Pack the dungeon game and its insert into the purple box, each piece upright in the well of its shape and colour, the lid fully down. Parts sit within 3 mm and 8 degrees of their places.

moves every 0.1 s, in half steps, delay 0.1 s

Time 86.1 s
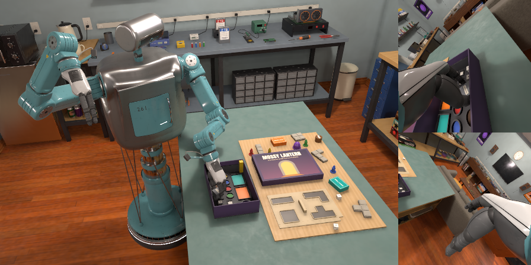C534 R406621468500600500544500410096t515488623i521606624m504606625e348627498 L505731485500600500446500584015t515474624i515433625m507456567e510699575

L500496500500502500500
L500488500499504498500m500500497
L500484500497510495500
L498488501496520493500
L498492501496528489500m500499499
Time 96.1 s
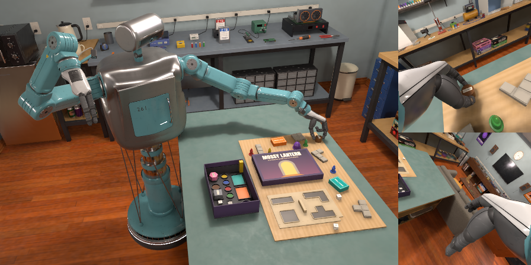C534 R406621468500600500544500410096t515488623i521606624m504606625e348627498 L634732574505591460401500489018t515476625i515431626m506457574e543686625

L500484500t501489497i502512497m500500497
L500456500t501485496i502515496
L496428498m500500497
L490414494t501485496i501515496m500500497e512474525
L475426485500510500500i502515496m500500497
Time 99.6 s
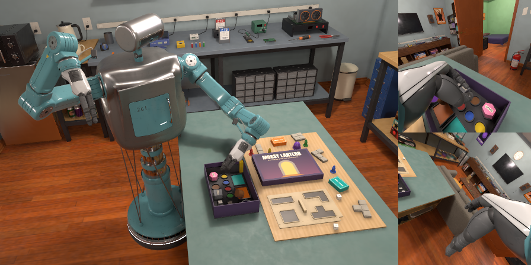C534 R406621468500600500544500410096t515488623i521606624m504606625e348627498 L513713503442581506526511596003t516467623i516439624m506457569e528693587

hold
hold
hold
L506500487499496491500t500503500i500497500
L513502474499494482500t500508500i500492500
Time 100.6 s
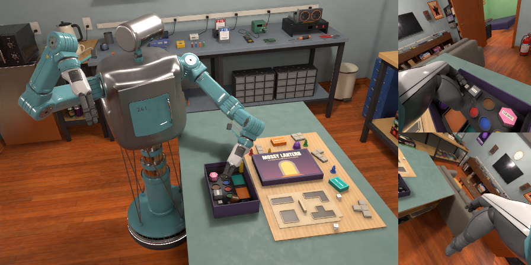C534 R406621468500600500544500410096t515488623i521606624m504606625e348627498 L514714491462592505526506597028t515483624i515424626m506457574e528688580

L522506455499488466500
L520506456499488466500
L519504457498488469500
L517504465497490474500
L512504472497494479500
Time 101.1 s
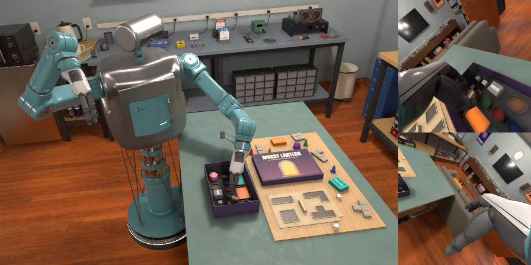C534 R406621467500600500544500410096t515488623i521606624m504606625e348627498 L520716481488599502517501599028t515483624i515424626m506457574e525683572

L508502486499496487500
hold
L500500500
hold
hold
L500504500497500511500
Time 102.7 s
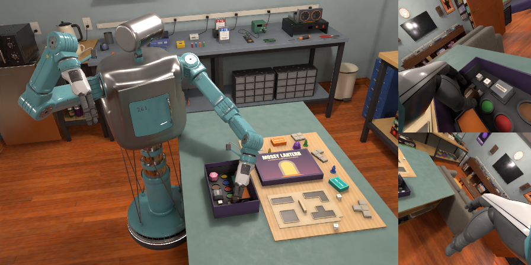C534 R406621468500600500544500410096t515488623i521606624m504606625e348627498 L522729476475597494512509599028t515483624i515424626m506457574e520686571

hold
L500500500
Lt500496500i500504500
Lt500491500i500506500
Lt500489500i500506500
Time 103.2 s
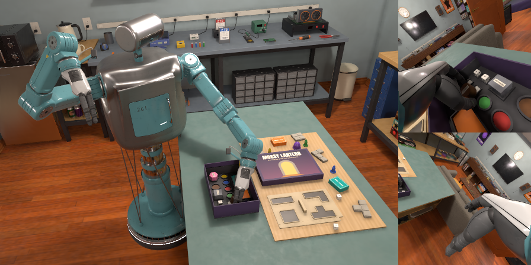C534 R406621468500600500544500410096t515488623i521606624m504606625e348627498 L522733476475597494512509599025t515481624i515426626m506457574e519687570

Lt500495500i500506500
Lt500496500i500506500
Lt500498499i500504499
Lt500493498i501507498m500500498
Lt501489497i502511497m500500497
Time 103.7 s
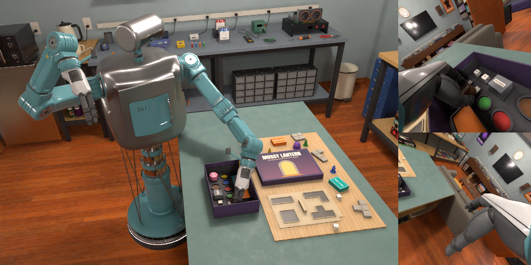C534 R406621468500600500544500410096t515488623i521606624m504606625e348627498 L522732476475597494512509599016t515475624i515432626m506457574e519687570

Lt501489497i501511497m500500497
Lt501488497i501512497m500500497
Lm500500497
Lm500500497
hold
Lm500500497
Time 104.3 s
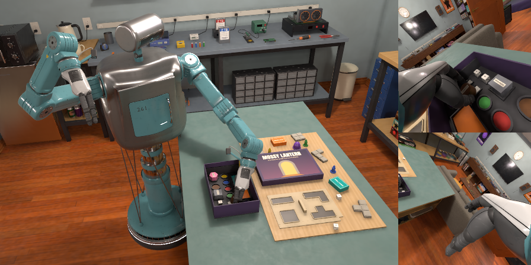C534 R406621468500600500544500410096t515488623i521606624m504606625e348627498 L522732476475597494512509599014t515474624i515432625m506456568e519687570

L500488500
L500470500m500500497
L499454503
L493452508m500499498
L484462521
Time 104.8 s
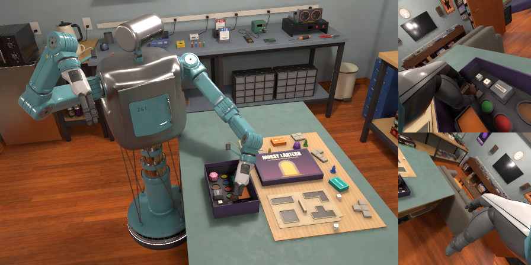C534 R406621467500600500544500410096t515488623i521606624m504606625e348627498 L522726476475597494512509599014t515474624i515432625m506456564e521686571

L471482538
L462494550501500497500
L458500555e519534556
L456502556501500497500
L456502556
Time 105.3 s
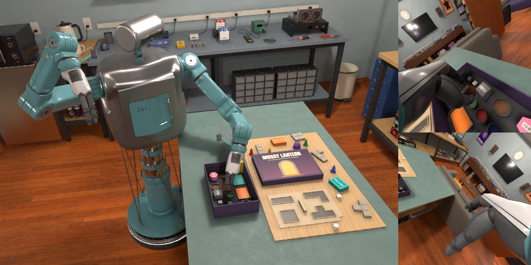C534 R406621468500600500544500410096t515488623i521606624m504606625e348627498 L513722487477597494511509599015t515474624i515432625m506455564e525693582

L459502552501500497500
L463502547
L472502535
L487500517500500500500
hold
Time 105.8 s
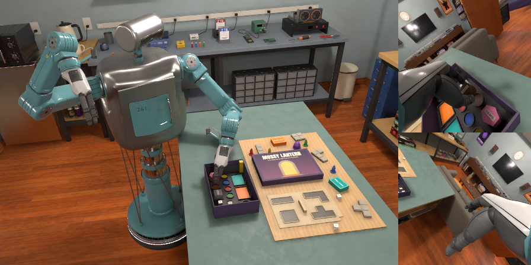C534 R406621468500600500544500410096t515488623i521606624m504606625e348627498 L504722499479598494511509599015t515474624i515432625m506455564e527699593

hold
L501518497
L501534497
L500540500501500497500
L500534500
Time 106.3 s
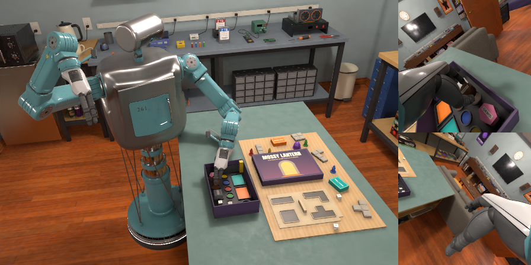C534 R406621468500600500544500410096t515488623i521606624m504606625e348627498 L504727498479598494511509599015t515474624i515432625m506455564e526700594

L500526500
L500516500
L503508501
L505504501499500498500
L503506501502500487500
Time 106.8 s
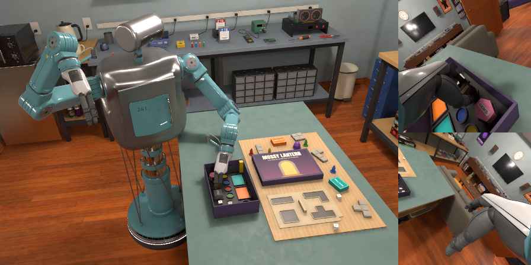C534 R406621467500600500544500410096t515488623i521606624m504606625e348627498 L505732499480598494511509599015t515474624i515432625m506455564e525701595

L493508500504500475500
L487508498505500469500
L489506497503500470500
L493502500501500481500
L497500499500500493500
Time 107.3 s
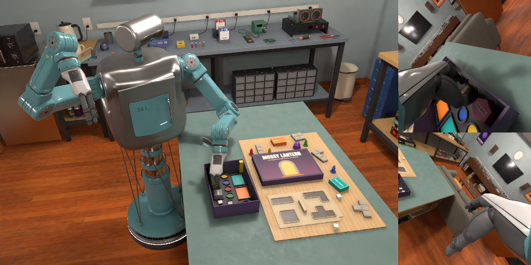C534 R406621467500600500544500410096t515488623i521606624m504606625e348627498 L504734498502600496513503599015t516474624i515432625m506455564e524701593

hold
L500500500
hold
Lt500494499i501506499
Lt500501500i500501500
Li500499500
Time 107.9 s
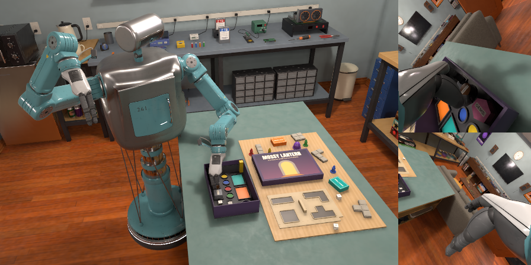C534 R406621468500600500544500410096t515488623i521606624m504606625e348627498 L504734498503600497512503599015t516474624i515432625m506455564e524701592

Lt500501500i500498500
Lt500502500i500498500
Lt500503500i500498500
Lt500503500i500498500
Li500498500m500501504
Lm500500506
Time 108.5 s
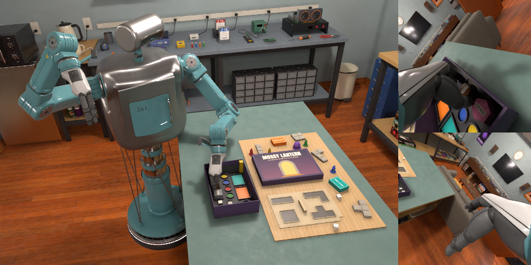C534 R406621468500600500544500410096t515488623i521606624m504606625e348627498 L504734498503600497512503599021t515478624i515428626m506456564e524701592

Lt500501500m500501506
hold
hold
L500498500
L500494500
L500478500m500500501
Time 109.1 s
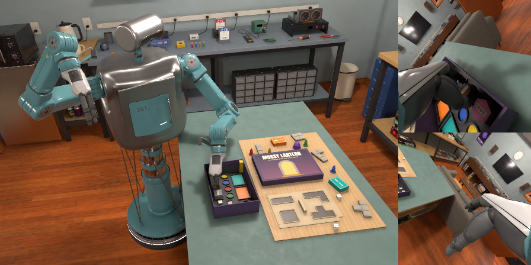C534 R406621468500600500544500410096t515488623i521606624m504606625e348627498 L504733498503600497512503599022t515479624i515427626m506457570e524701592

L500452500m500500502
L503428501m500500503
L507416505
L523426519500506500500t500496501i500506500m500499502
L549450541503518501500
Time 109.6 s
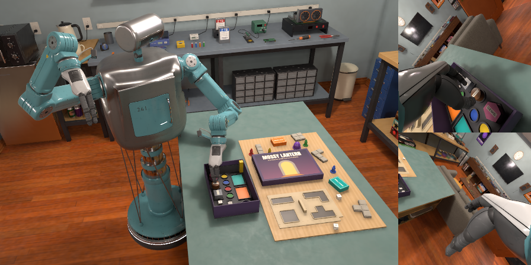C534 R406621467500600500544500410096t515488623i521606624m504606625e348627498 L504720499503600496512503599022t515479624i515427626m506457573e526697589

L575474558503528501500t500495500
L587490565501532502500t500496499i500505499
L589500569501532502500t500498500i500501500
L589500569503532501500
L589500569503532501500
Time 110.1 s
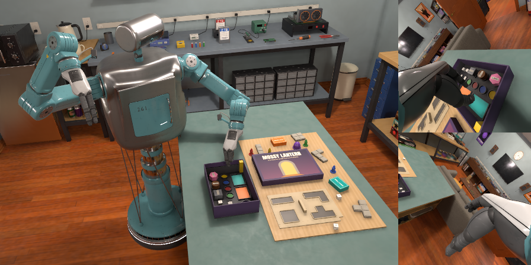C534 R406621468500600500544500410096t515488623i521606624m504606625e348627498 L522713513502600497535503594013t515473624i515434625m507456574e538690603

L589500569503530501500
L589502569503530501500
L586502568503532501500
L586500568503532501500
L587500570503532501500
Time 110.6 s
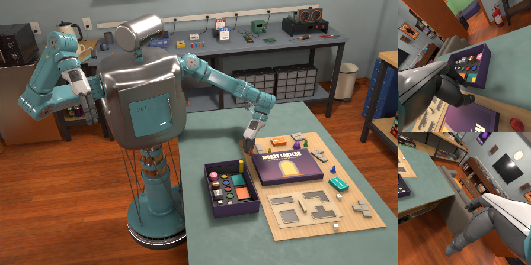C534 R406621468500600500544500410096t515488623i521606624m504606625e348627498 L545713532500600498560502580013t515473625i515433626m507456574e545683616

L587502570503530498500
L586504568503530498500
L571512554502526499500
L547530533502516499500
L522534515503508498500
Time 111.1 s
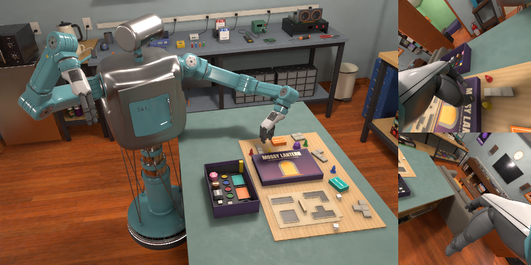C534 R406621468500600500544500410096t515488623i521606624m504606625e348627498 L567714549499600499579501562013t515473625i515433626m507456574e548676618

L507520505
hold
hold
L500522500
L501542502
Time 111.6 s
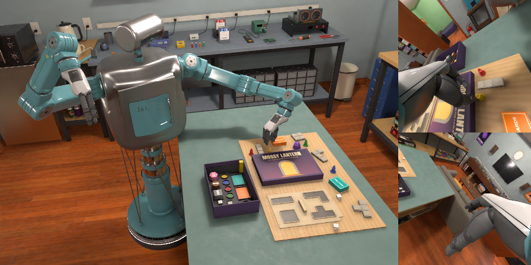C534 R406621468500600500544500410096t515488623i521606624m504606625e348627498 L570718551500600500581500559013t515473625i515433626m507456574e548677616

L501548502
L500540500t500496500i500504500
L500538500t500494500i500506500
L500536500t500494500i501506500
L500524500t500494500i501506500
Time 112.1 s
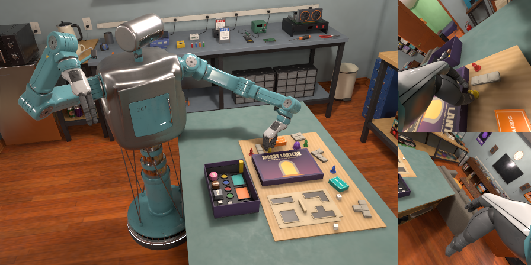C534 R406621468500600500544500410096t515488623i521606624m504606625e348627498 L570729551500600500581500559009t515470625i515437626m507456574e546680615

Lt500494500i501505500
Lt500494498i500507498m500500499
Lt501489496i502512496m500500497
Lt501488495i502513495
Lm500500497
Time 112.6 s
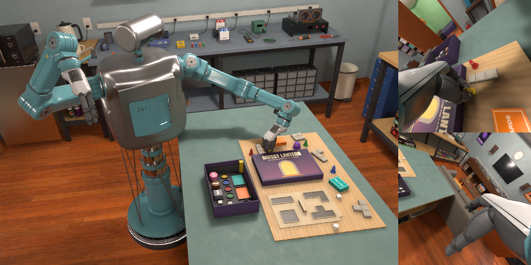C534 R406621468500600500544500410096t515488623i521606624m504606625e348627498 L570732551500600500581500559002t515466625i516442626m507456573e546681615

Lt501486495i502514494m500500497
L500484500t501485495m500500497
L500454500m500500497
L496428498m500500497
L493416495t502485495m500500497
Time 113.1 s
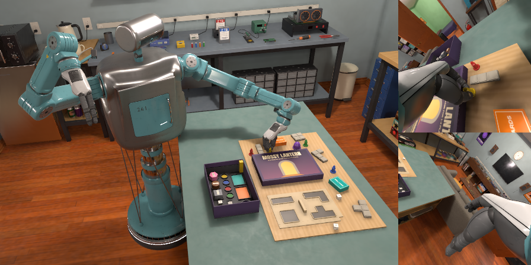C534 R406621467500600500544500410096t515488623i521606624m504606625e348627498 L570728551500600500581500559001t515465624i516442625m507456568e546680616

L472428484497504502500
L443454466490516506500m500500497
L420478450487524510500
L411492443487524510500
L408498442487524510500
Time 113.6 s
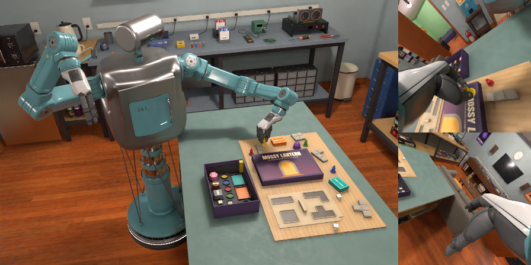C534 R406621468500600500544500410096t515488623i521606624m504606625e348627498 L559713545497600495586505551001t515465624i516442625m507456564e547679614

L408502442488524512500e482522462
L408502442488524512500
L407500441488524512500
L409500440488524512500
L410500441489524513500
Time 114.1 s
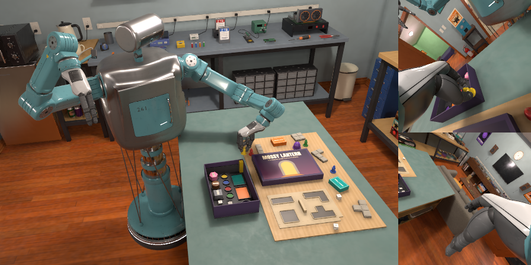C534 R406621468500600500544500410096t515488623i521606624m504606625e348627498 L534713529486598486594518530001t515465624i516442625m507456564e542685603

L418502446491520512500
L433500456492516509500
L455500471494512506500
L480500486
hold
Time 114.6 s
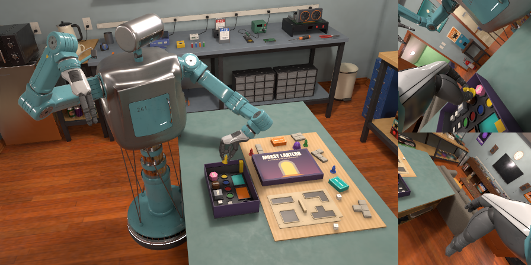C534 R406621467500600500544500410096t515488623i521606624m504606625e348627498 L515713516474595482595528512001t515465624i516442625m507456564e534688590

hold
hold
L501524502
L499548503501500497500
L499560503
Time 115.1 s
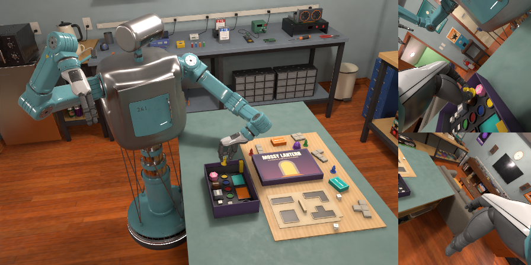C534 R406621468500600500544500410096t515488623i521606624m504606625e348627498 L515716516474595482595528512001t515465624i516442625m507456564e534689590

L500556500501500497500
L500552500
L500544500
L500532500
L501518502
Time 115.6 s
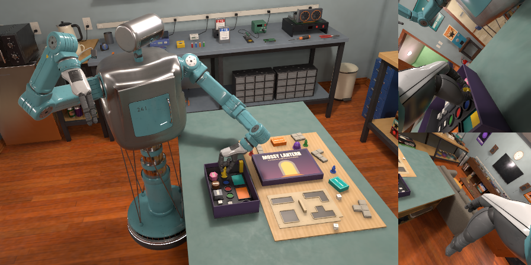C534 R406621467500600500544500410096t515488623i521606624m504606625e348627498 L514728516476595483596527511001t515465624i516442625m507456564e531693590

L504508502
L504504502502500499500
L500502500506500494500
L496504498511500487500
L495504496513500483500
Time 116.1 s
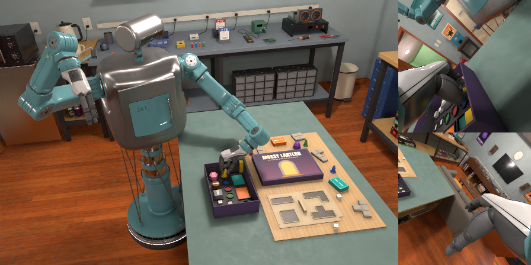C534 R406621468500600500544500410096t515488623i521606624m504606625e348627498 L515731516478597485596523512001t515465624i516442625m507456564e531693590

L495506496513500483500
L495506496513500483500
L494506497513500483500
L493500495513500483500
L493500495512500484500
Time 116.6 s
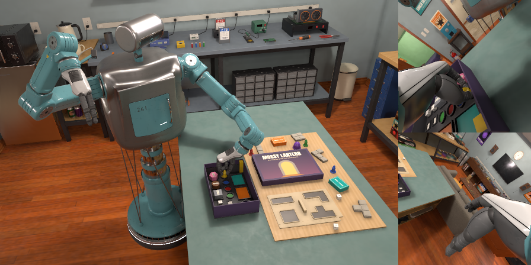C534 R406621467500600500544500410096t515488623i521606624m504606625e348627498 L514733516494600497599507514001t515465624i516442625m507456564e530691586

L496500498507500489500
L499500498
hold
hold
Lt501493498i501507498
Lt499500500i500501500
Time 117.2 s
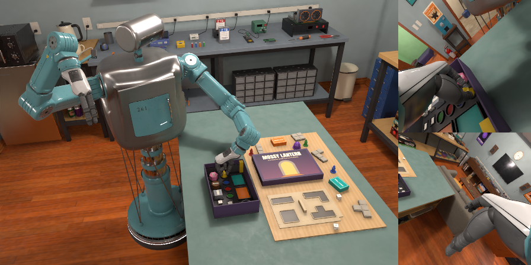C534 R406621468500600500544500410096t515488623i521606624m504606625e348627498 L514733515500600502599499514001t515465624i516442625m507456564e529689583

Lt500501500i500499500
Lt500501500i500499500
Lt501502500i500498500
Li500498500
hold
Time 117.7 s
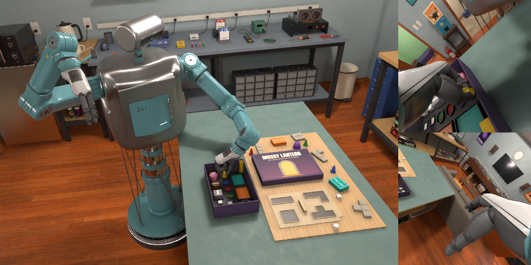C534 R406621468500600500544500410096t515488623i521606624m504606625e348627498 L514733515500600502599500514005t515467624i516439626m507456564e529689583

Lt500501500m500501503
Li500499500m500500504
Lt500501500m500500504
Lm499500507
hold
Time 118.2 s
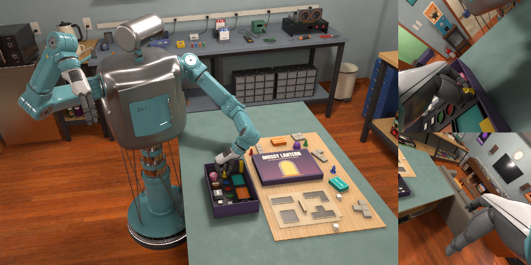C534 R406621468500600500544500410096t515488623i521606624m504606625e348627498 L514733515500600502599500514007t515469624i516437626m507456567e529689583

L500498500t500501500i500499500m500500505
L500494500i499499500
L500478500
L500452500
L504428502t500504500i500497500
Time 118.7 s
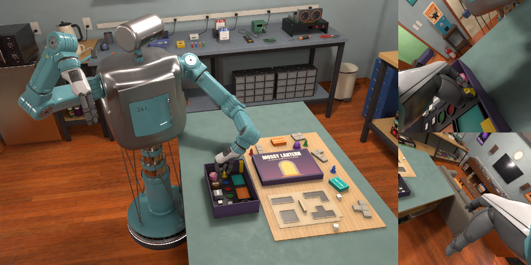C534 R406621467500600500544500410096t515488623i521606624m504606625e348627498 L514731515500600502599500514008t515470624i515436626m507457574e530689583

L508416507e522468499
L524430525501492502500e532476523
L546456552501480502500t500501500
L566482573498470501500
L575494581498468501500
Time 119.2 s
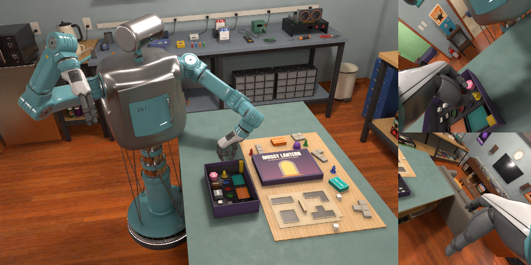C534 R406621467500600500544500410096t515488623i521606624m504606625e348627498 L519714521500600502598500521013t515473624i515434626m507456574e537684588

L578498582500468500500
L577500580500470500500
L574502579500470500500
L574504579500468500500
L561514564500474500500
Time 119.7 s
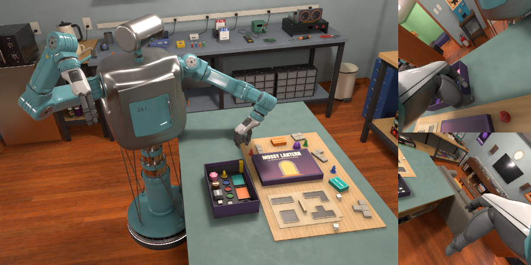C534 R406621467500600500544500410096t515488623i521606624m504606625e348627498 L538713542500600500588500548014t515474624i515434626m507456574e545683616

L539532540500486500500
L518534519500494500500
hold
L501504502
hold
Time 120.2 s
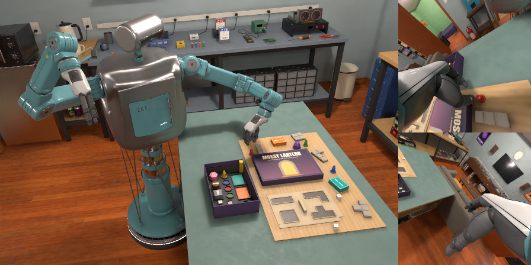C534 R406621467500600500544500410096t515488623i521606624m504606625e348627498 L548718552500600500581501559014t515474624i515434626m507456574e546680629

hold
L502520499
L503540498
L503548498
L502544499502498499500t500497500i500503500
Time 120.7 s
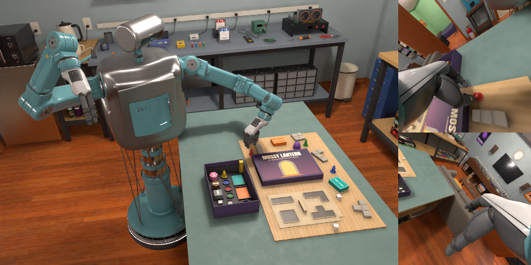C534 R406621468500600500544500410096t515488623i521606624m504606625e348627498 L548724552500600500581500559014t515474624i515434626m507456574e545682628

L500540500t500495500i500505500
L500534500500500500500i500506500
L500522500t500496500i501506500
L500510500t500496500i501506500
Lt500496500
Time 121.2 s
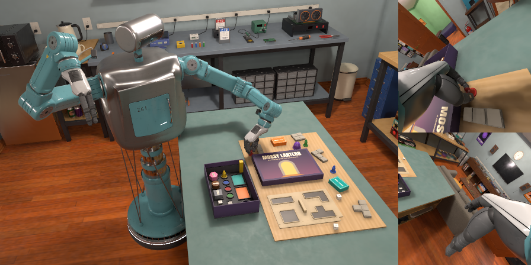C534 R406621467500600500544500410096t515488623i521606624m504606625e348627498 L548732551500600500581500559005t515468624i516440626m507456574e544685628

Lt500499500i500502499
Lt501494498i501507497m500500499
Lt501488496i502513495m500500497
Lt501485494i502515494
L500484500t501486495m500500497
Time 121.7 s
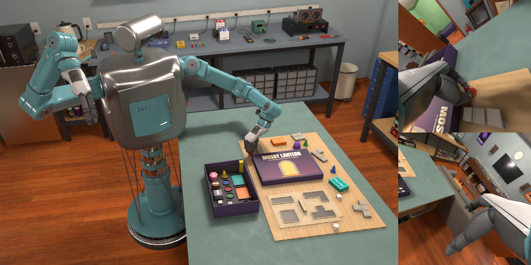C534 R406621467500600500544500410096t515488623i521606624m504606625e348627498 L548732551500600500581500559002t516466624i516443625m507456572e543685628

L500456500t501486495m500500497
L499430498i503515495m500500497
L498418492m500500497
L487428473499494503500
L469452444499484510500m500500497
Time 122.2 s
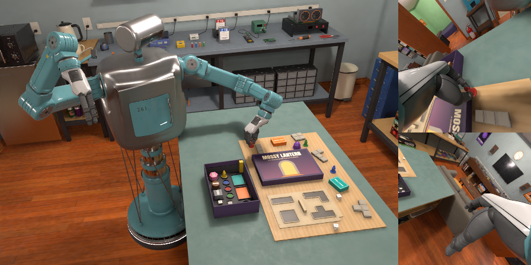C534 R406621468500600500544500410096t515488623i521606624m504606625e348627498 L548717550500600500580500559001t515466624i517443626m507456568e546681627

L456476421497476515500
L454490409496472516500m500500497
L453498407495472515500
L450500406495472515500
L447500406493472516500t502486496i501515494m500499498
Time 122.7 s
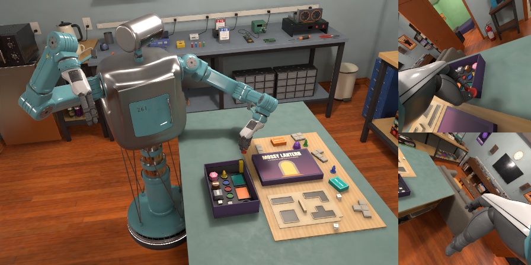C534 R406621468500600500544500410096t515488623i521606624m504606625e348627498 L536713529488599496565511575001t515466624i517443626m507456564e543686614

L447502406492474514500
L450502406490474515500
L451502408490472515500
L456500417491474512500
L461502430493480508500
